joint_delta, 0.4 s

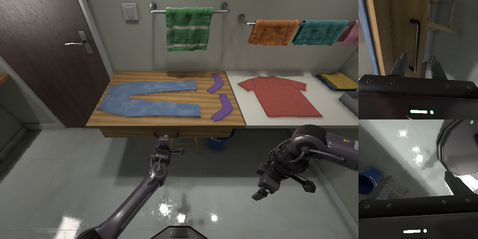R joints 85 80 -108 125 -71 -14 78, 330 -319 831, 0 0 -100, -82 58 0, 110. L joints 6 3 -34 77 26 -29 102, 599 74 725, 82 0 -57, -57 0 -82, 45. Torso joints 719. Base. Head 0 48. Camera 133 -2 1428, 67 0 -74, 0 -100 0

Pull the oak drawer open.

R500499500499500500500500 L524489510459484513508490
